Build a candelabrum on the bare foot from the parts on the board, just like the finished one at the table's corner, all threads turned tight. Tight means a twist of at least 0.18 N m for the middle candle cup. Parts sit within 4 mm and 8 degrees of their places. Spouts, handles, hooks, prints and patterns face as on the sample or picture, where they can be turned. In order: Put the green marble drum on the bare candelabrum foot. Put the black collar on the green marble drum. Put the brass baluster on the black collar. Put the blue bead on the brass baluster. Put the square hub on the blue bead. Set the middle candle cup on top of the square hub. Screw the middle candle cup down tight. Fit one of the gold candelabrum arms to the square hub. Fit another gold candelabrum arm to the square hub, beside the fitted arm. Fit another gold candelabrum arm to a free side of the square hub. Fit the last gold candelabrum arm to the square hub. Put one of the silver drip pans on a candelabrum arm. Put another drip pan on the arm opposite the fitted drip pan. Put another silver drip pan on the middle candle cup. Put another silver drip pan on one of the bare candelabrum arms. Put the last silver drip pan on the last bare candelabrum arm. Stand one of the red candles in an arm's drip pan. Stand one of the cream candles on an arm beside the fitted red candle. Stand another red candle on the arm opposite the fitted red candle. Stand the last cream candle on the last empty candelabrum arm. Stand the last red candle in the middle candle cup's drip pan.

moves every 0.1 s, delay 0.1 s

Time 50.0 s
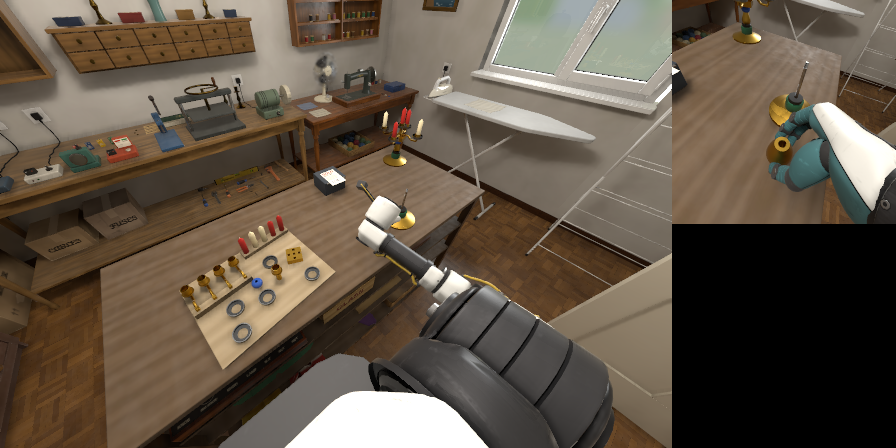C546 R532642398472590534577500564029t515525624i524569625m505569624r490543556l478542551e572613300 E463546

hold
hold
hold
hold
hold
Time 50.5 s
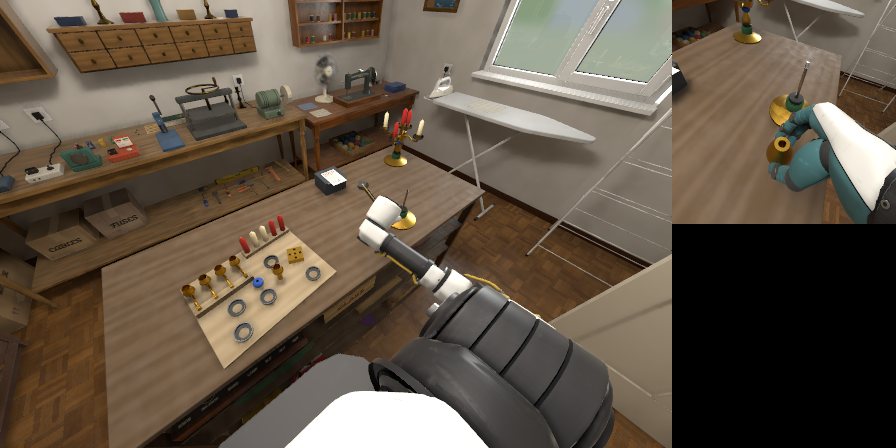C546 R533642399472590534577500564029t515525624i524569625m505569624r490543556l478542551e572613300 E463546

R509491508500502500500t503530489i497483495m501487495
R521485519500504500500
R532477529500506500500
R536474533500506500500
R539471535500507500500
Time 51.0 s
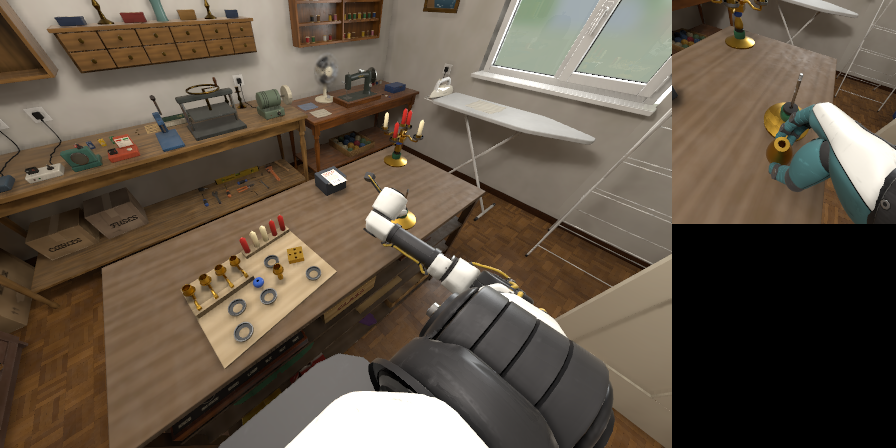C546 R542637407474590535581500559029t515525624i524569625m507569624r490543556l478542551e578602308 E463546

R540472535500508501500
R539475534500508501500
R538479533500507500500
R533486529500506500500
R524493522500505500500
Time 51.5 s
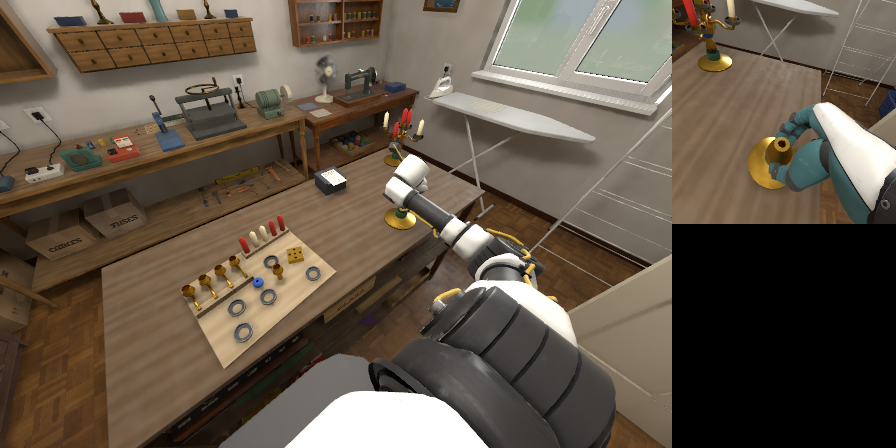C546 R562626424477590537587502549029t515525624i524569625m507569624r490543556l478542551e576594318 E463546

R513497511
hold
R500497498501500499500
R499497498
hold
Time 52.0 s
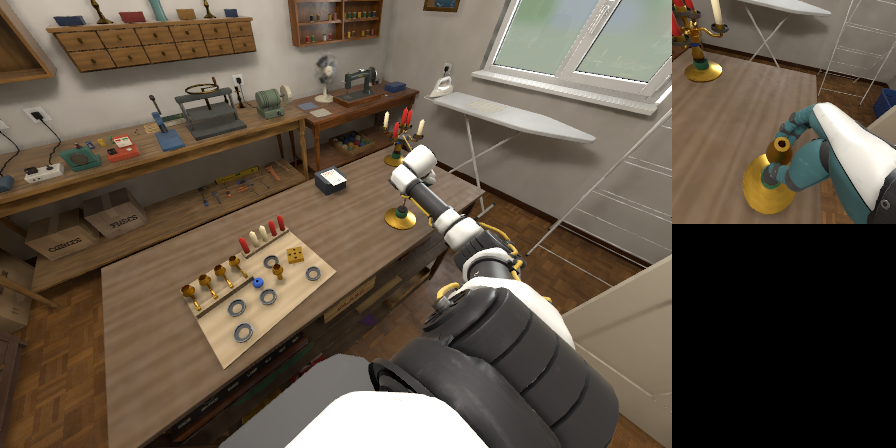C546 R567625429479590538589502546029t515525624i524569625m507569624r490543556l478542551e573594320 E463546

hold
R500502498
R501506497
R501508497
R500507498
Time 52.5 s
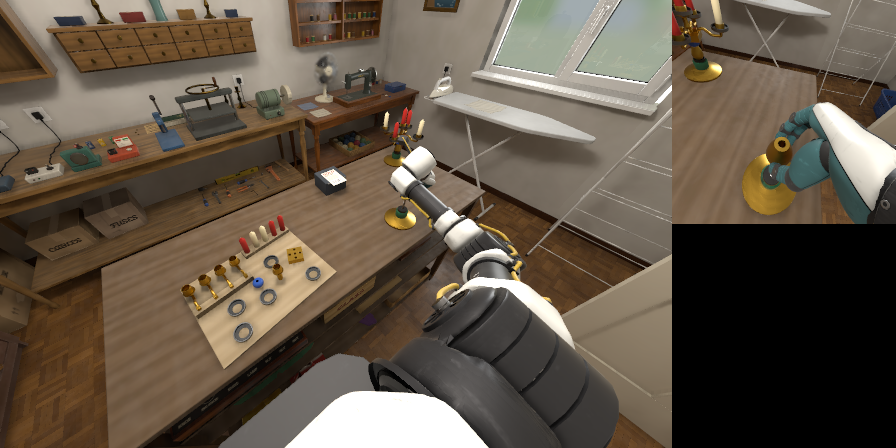C546 R567627429479590538589501546029t515525624i524569625m507569624r490543556l478542551e573595319 E463546

hold
R500504499
hold
hold
hold
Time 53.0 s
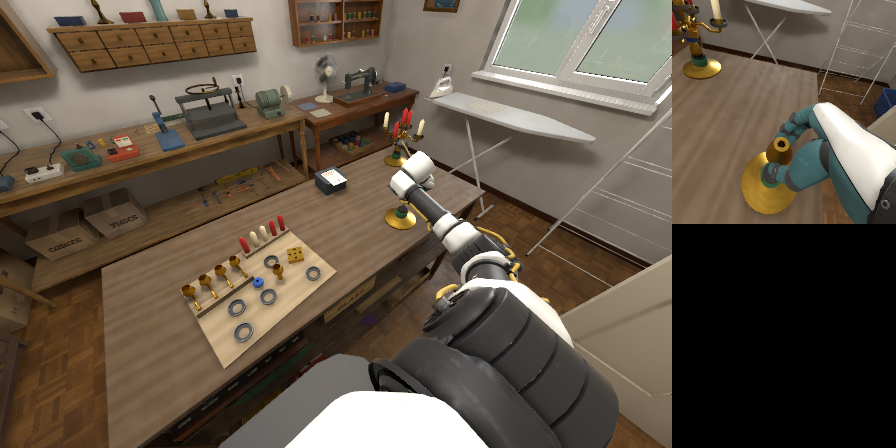C546 R567629429479590538589502546029t515525624i524569625m507569624r490543556l478542551e573596319 E463546

R500509499
R500522499
R500533498
R500534499t503532489
R500534499
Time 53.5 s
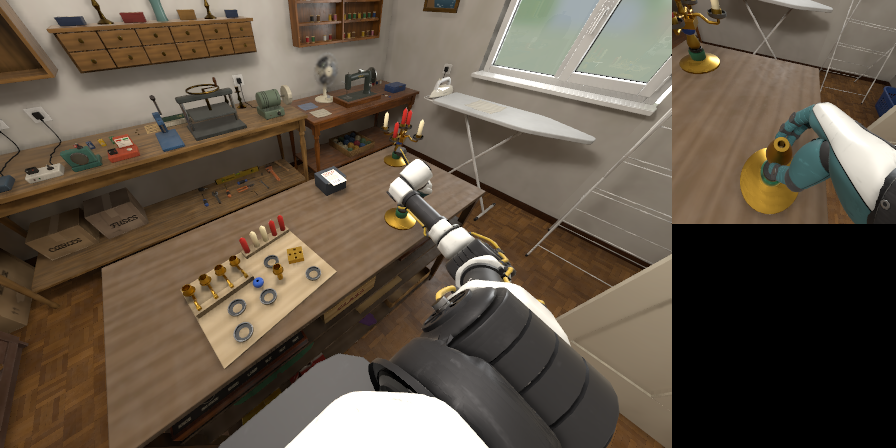C546 R567639429478590538589502546029t515525624i524569625m507569624r490543556l478542551e568602318 E463546

R500532499m499488496
R500525499t503531489i498484495
R499516499t503529489i498485495m500489496
R499507499t502528490
Ri498485496
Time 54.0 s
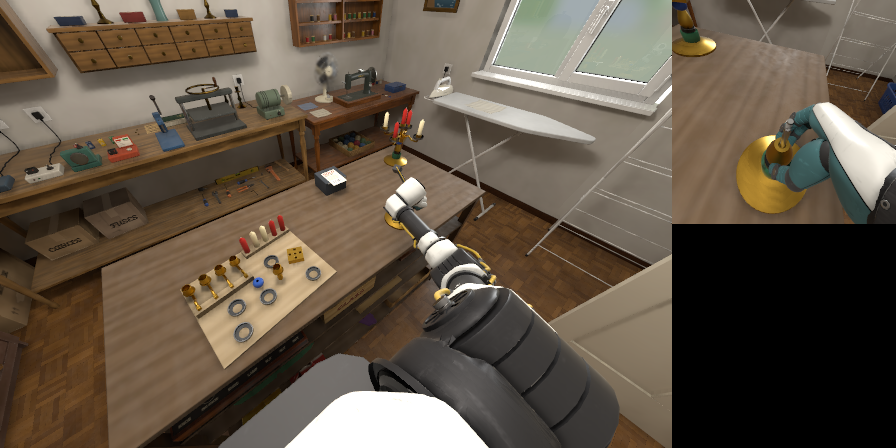C546 R567652429479590538589502546029t515524624i524569625m506569624r490543556l478542551e563606317 E463546

R500499498t503532488i498484495m500487495
Rt504535487i498482495m499486495
hold
Rt501518495i498491498m500493498
Rt500499500i499500500m501500500
R500498499t500498500i500502500m501502500
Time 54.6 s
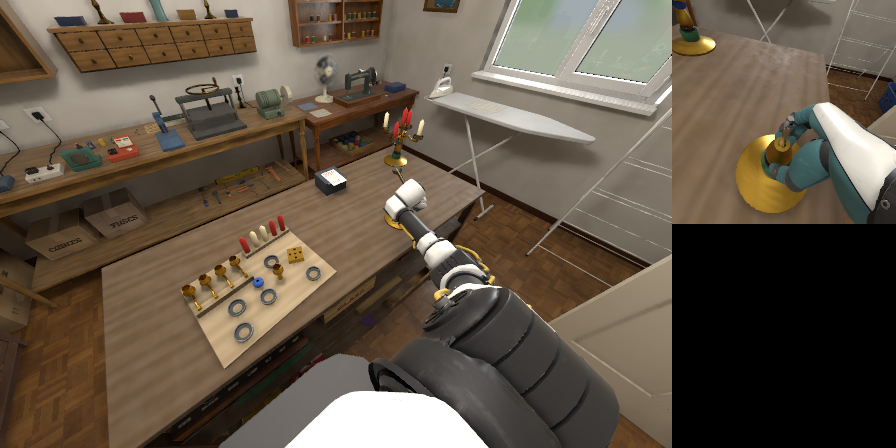C546 R567652429479590539589501546031t515524624i524569625m506569625r490543556l478542551e563606317 E463546

Rt500496500i500504500m500504500
Rt500493500i500508500m500508500r500499502l500499501
Rt500493500i499506500r500497503l501497503
Rt500496500m500503500r500499505l500499504
Rt499500500r500499503l500499503
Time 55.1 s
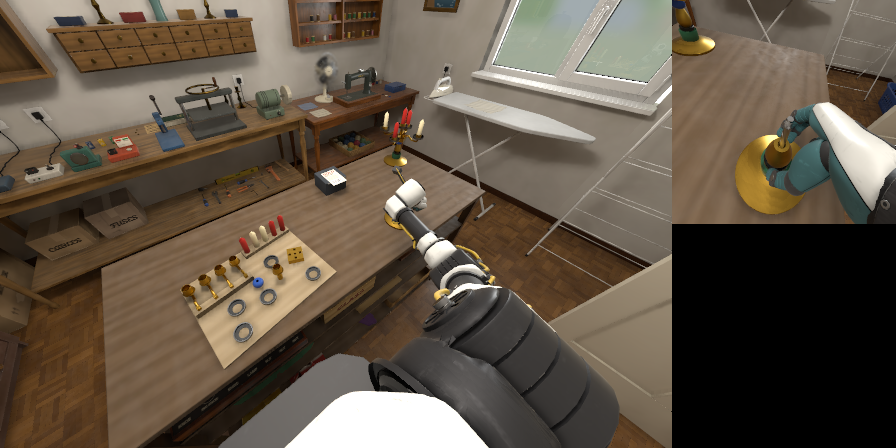C546 R567652429479590538589501546047t515515624i524577625m507577625r490541559l478540554e563606317 E463546

Rt500501500r500501505l500501504
R499498498r500499505l501499504
R500497498r500499505l501499504
R500497498r500500502
Rr500500501
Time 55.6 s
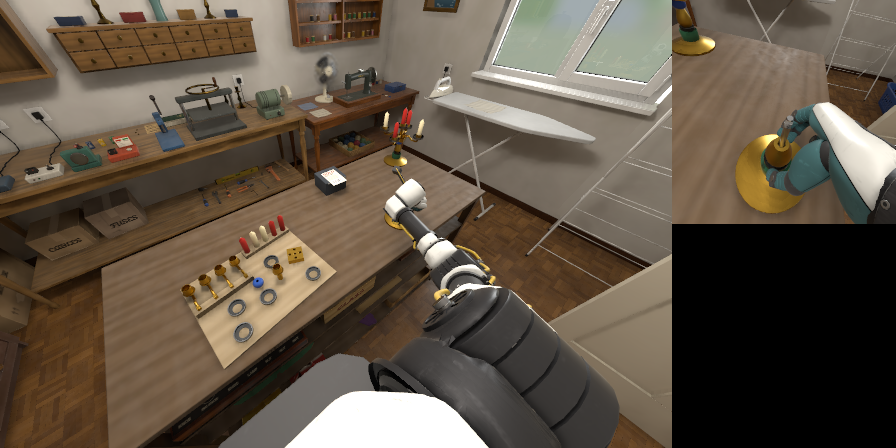C546 R567652429479590539589501546046t515516624i523577625m507577625r490540566l479539559e563606317 E463546

hold
hold
R503486493i500501500m500501500
R504474487
R497466475498497499500
R483469464496493498500
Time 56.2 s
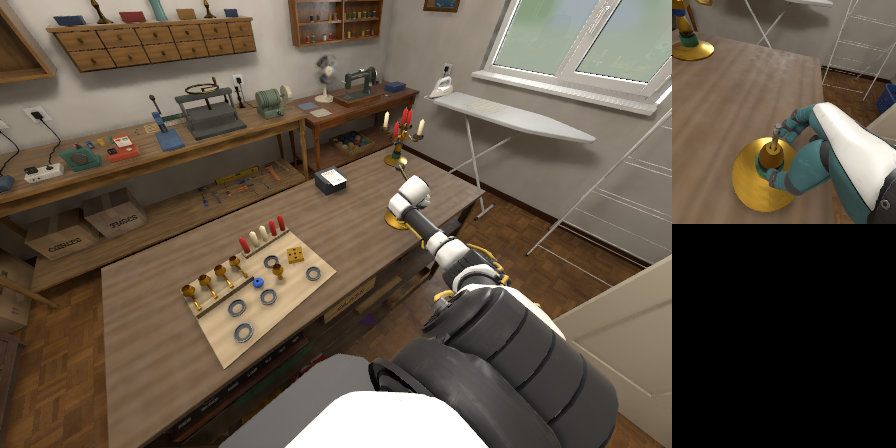C546 R568645424479590538588501547046t515516624i524578625m507577625r490540566l479539559e573601313 E463546

R466473460494488497500t500499500
R452478462493483496500
R444480466494479496500
R442480469495477496500
R440479472495475496500
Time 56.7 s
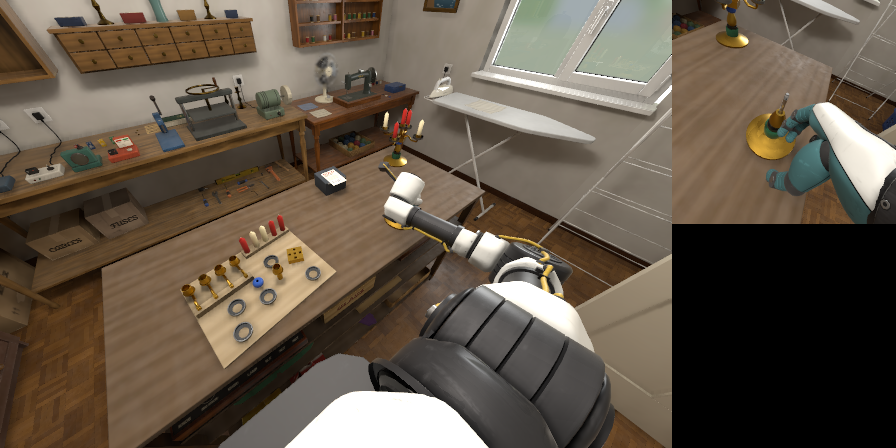C546 R546634406477594523572500570047t515516624i523578625m507577625r490540566l479539559e586590310 E463546

R440479473496474496500
R439480474497472496500
R439482475498470496500
R437483475498468496500
R438485476499467496500
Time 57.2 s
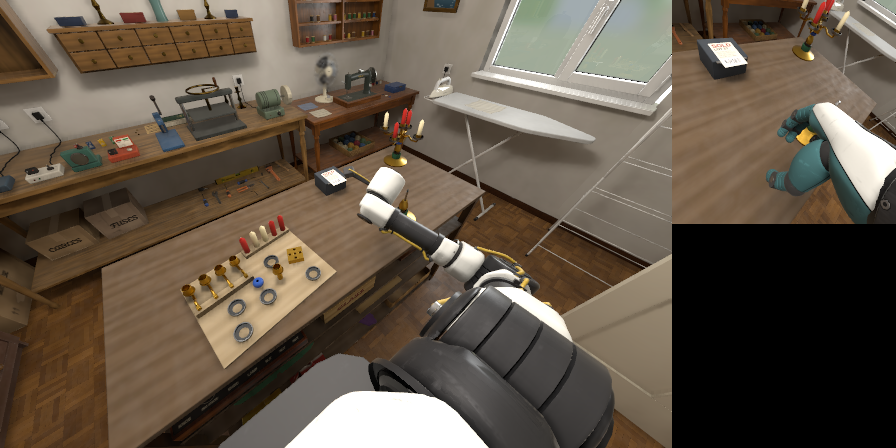C546 R516625392477597507531501595047t515516624i523578625m507577625r490540566l479539559e573606309 E463546

R439488476499466496500
R441491477500465496500
R444494477500465496500
R447496477501465496500
R449499478502465496500
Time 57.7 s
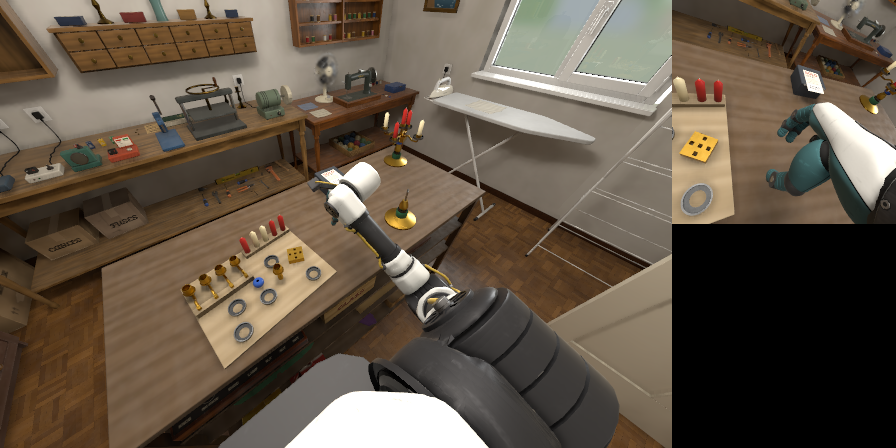C546 R488621380483598494472501596047t515516624i523578625m507577625r490540566l479539559e544620309 E463546

R451501479502465497500
R453504479502465497500
R456506479502465498500
R458508479503465498500
R461511480503465498500
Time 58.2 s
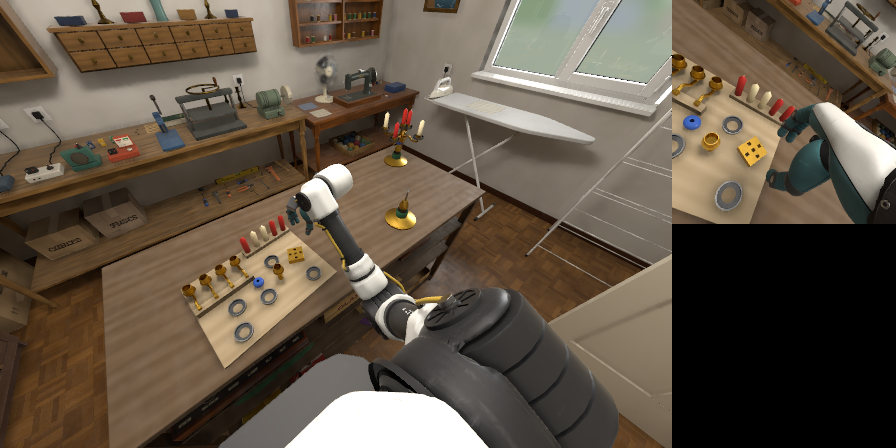C546 R466624370493599491422501563047t515516624i523578625m507577625r490540566l479539559e522623306 E463546

R463513480503465499500
R465515481503465499500
R467517481503465500500
R468519481503465500500
R470521482503465500500
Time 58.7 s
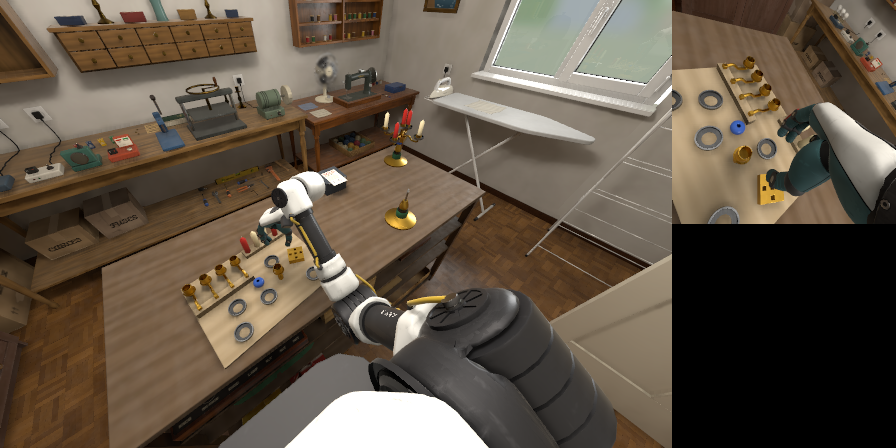C546 R449633361500600493400500507047t515516624i523578625m507577625r490540566l479539559e506621304 E463546

R472523482503465500500
R475526482502465501500
R477527482502466501500
R479528483502466502500
R480527484503468502500
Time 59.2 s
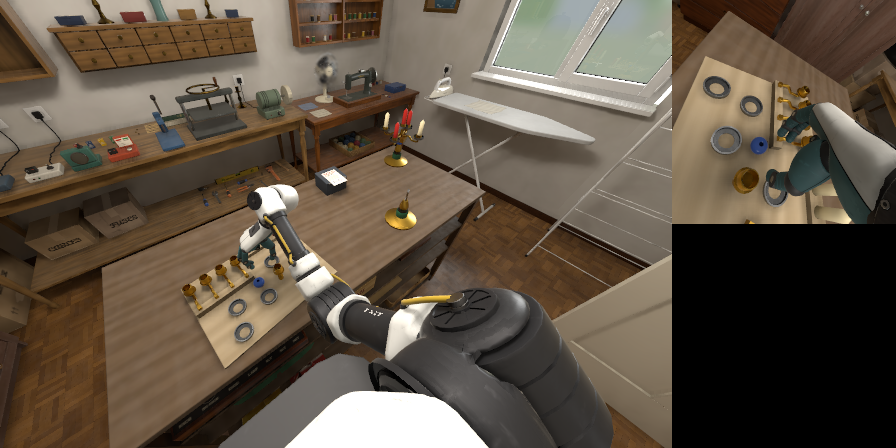C546 R437647353501600498414500450047t515516624i523578625m507577625r490540566l479539559e493616303 E463546

R485524487502473502500
R489518489502480501500
R495509494501489501500
R498502497
hold
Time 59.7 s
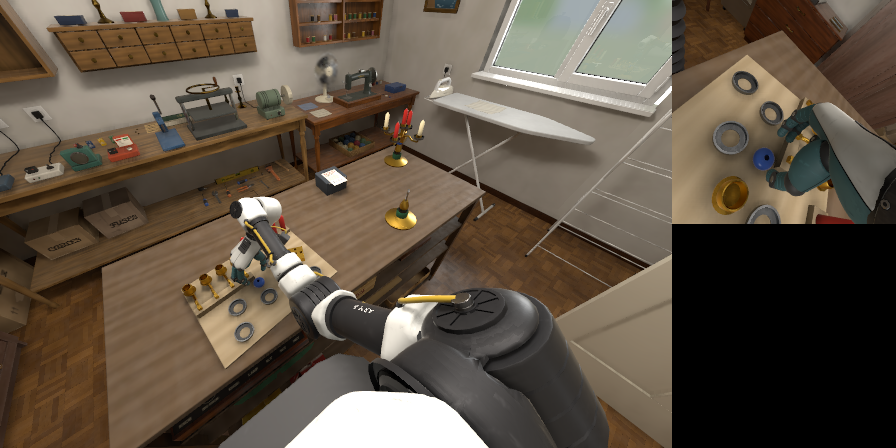C546 R432655350500600500433500426047t515516624i523578625m507577625r490540566l479539559e488612304 E463546

hold
hold
hold
R500499499
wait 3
R500512499
R501524498
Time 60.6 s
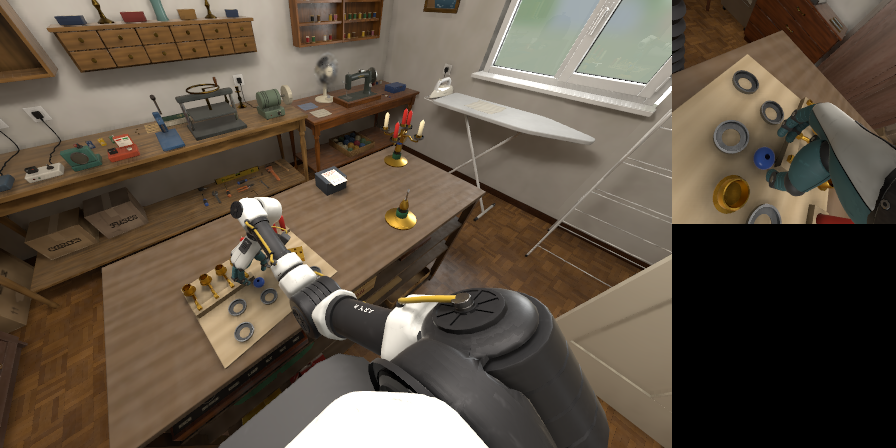C546 R432655350500600500432500426047t515516624i523578625m507577625r490540566l479539559e488612304 E463546

R501529498
R501523499
R500513499
hold
hold
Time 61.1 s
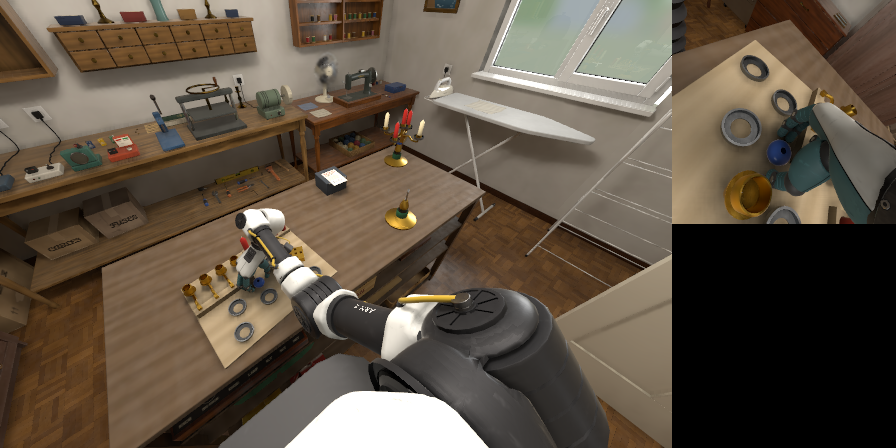C546 R432667350500600500432500426047t515516624i523578625m507577625r490540566l479539559e488612304 E463546

hold
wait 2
Rt500512500i500488500m500489500
hold
Rt500504500i500498500m500499500
Rt502517496i499493498m499494498r500500498l500501498
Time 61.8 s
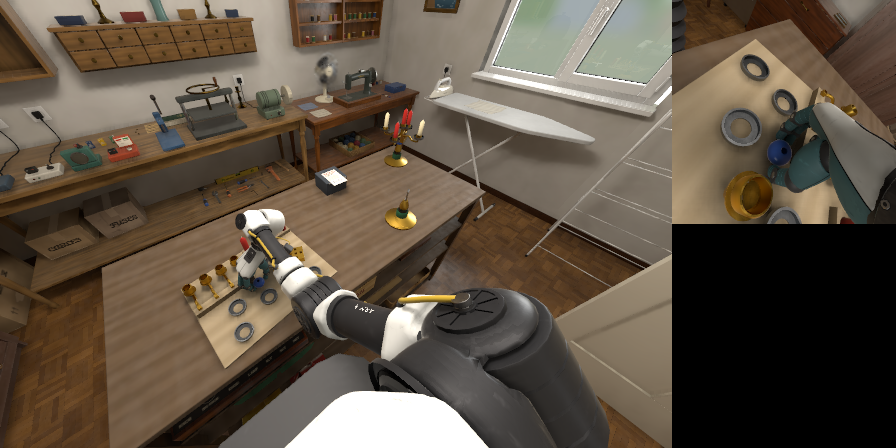C546 R432667350500600500432500426031t515523625i524569626m507569625r490540566l479539559e488612304 E463546

Rt504533488i498484495m499486494r500500497l501500497
Rt505540482i498478493m499480492r500500497l501500497
Ri497478492r500500497l501500497
Rt504539482i497475492m499480492r500500497
Rt504538483i497476492r500500497l500500498
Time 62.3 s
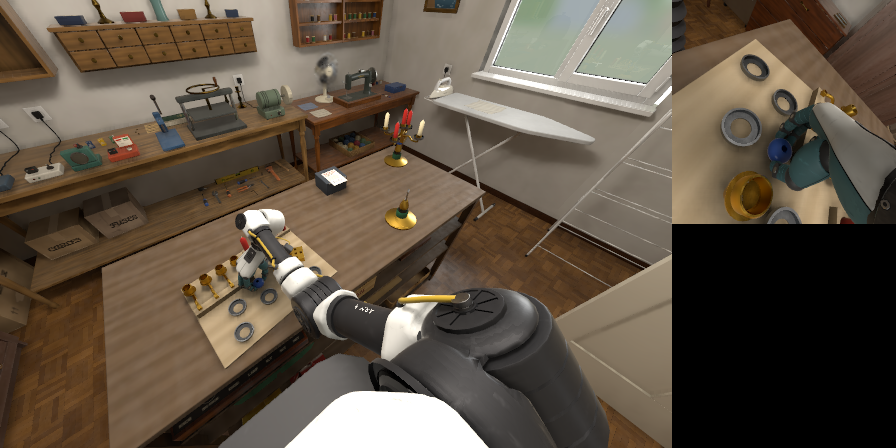C546 R432667350500600500432500426026t515528624i524570625m506568624r490540562l479539556e488612304 E463546

Rt504535485i498478493m500482493r500500497l500500498
Rt504531488i497482495m500486495l500501498
Rt503525491i498485496m500489496r500501497l500501498
R500492500t502521493i498488497m500490497
R502480502500501500500t502517495i498489497m500492497l500501499
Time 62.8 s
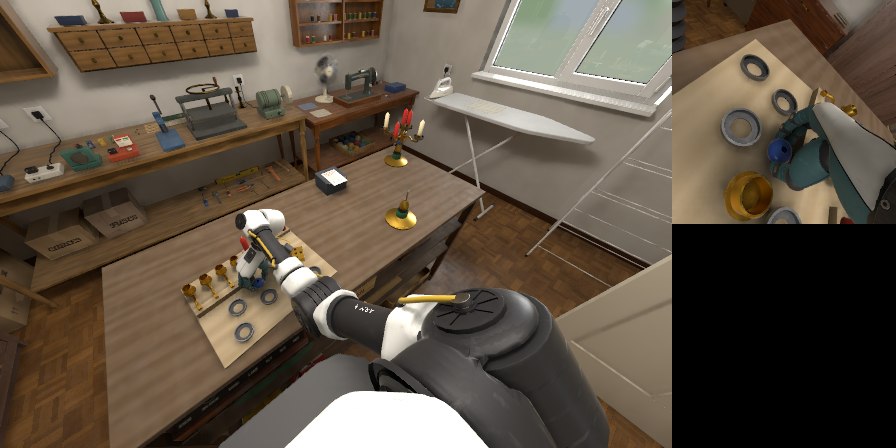C546 R432667350500600500432500426027t515527624i524570625m506568625r490541558l479540552e488612304 E463546

R508471512500506500500t502515496i498490498m500493498r499501499l500501499
R517469527500513499500
R525469540500519499500t502520494i498488497m500491497r499501499l500501499
R530469546500522500500t503525492i498485496m500489496r500502499
R532470546500523500500t503527490i498484495m500488495
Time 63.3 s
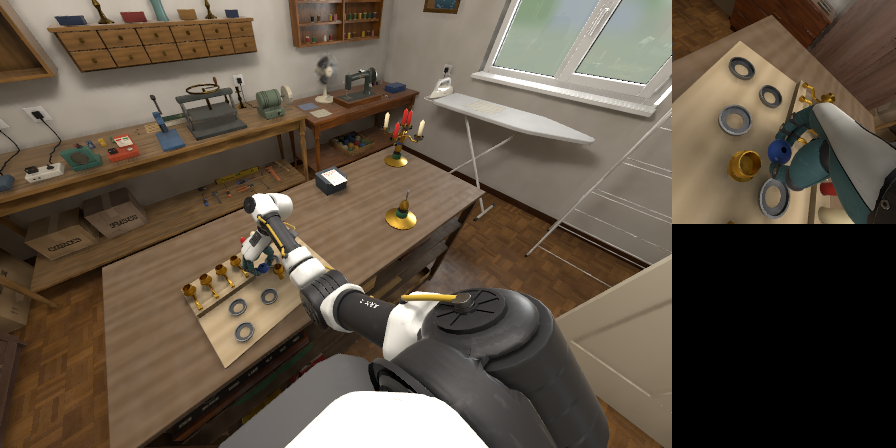C546 R440653362500600500419500441028t515526624i524569626m506568625r490542556l478542551e497612312 E463546

R534471545500524500500t503528490m500487495
R535472544501525500500i498484495
R538474543501525500500t503529489
R540476542500525500500t503529490
R542477541500526500500t503527491m499488496
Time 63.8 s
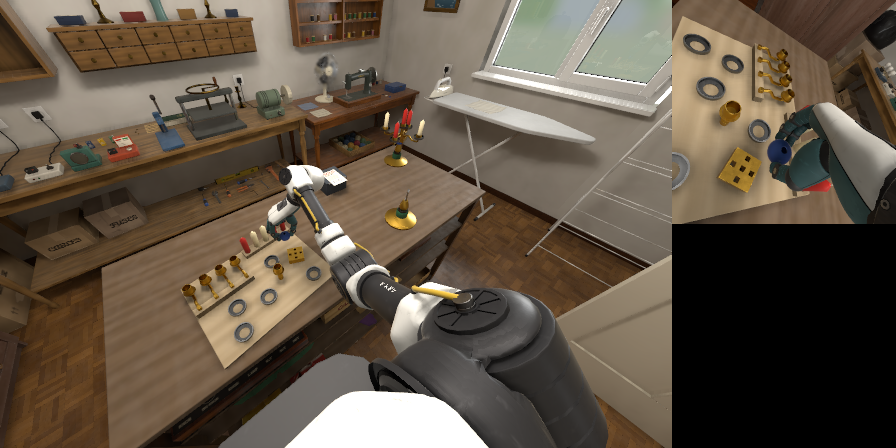C546 R457640384500600500402500479027t515527624i524569625m506568625r490543556l478542551e513608323 E463546

R545478540500526500500
R546481538501526500500t503524492i498486496m500490496
R549483537501527500500t503522493i498487497m500491497
R551484534501528500500t503521494i498488497m500492497
R552485531500528500500t502520494
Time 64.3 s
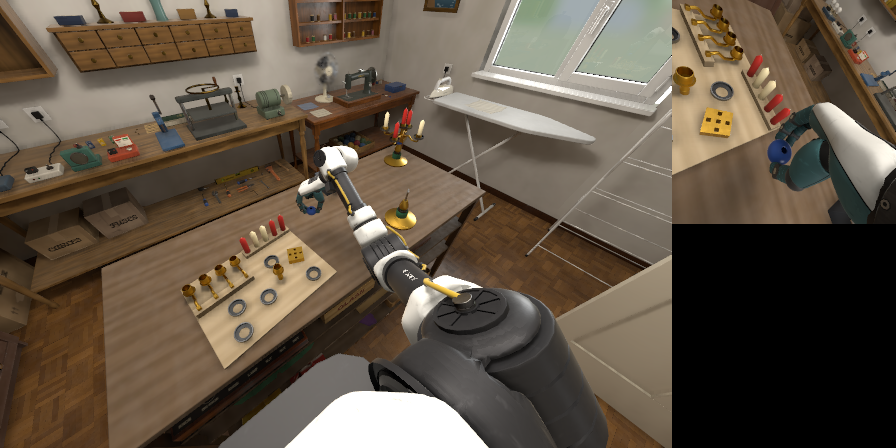C546 R480631405500600500403500525027t515526624i524569626m506568625r490543556l478542551e531604329 E463546

R554487529500528500500
R556490527500528499500
R557491525501528499500t502523492i499486496m500490496
R558493521501528500500t503525492i498485496m500489496
R559493518501528500500t503526491
